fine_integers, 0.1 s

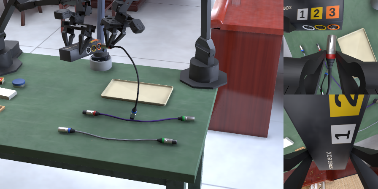R 347 -22 228, 42 -13 -90, 52 85 12, 60. L 306 108 242, 7 -32 -94, -81 53 -24, 18. Camera 1940 431 927, -87 -11 -48, -12 99 0
34652,-2227,22837,7663,25778,-122,5972,30645,10844,24173,13917,-26717,4878,1786

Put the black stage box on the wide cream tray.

34651,-2227,22836,7649,25787,-137,5521,30646,10847,24176,13899,-26715,4917,1365
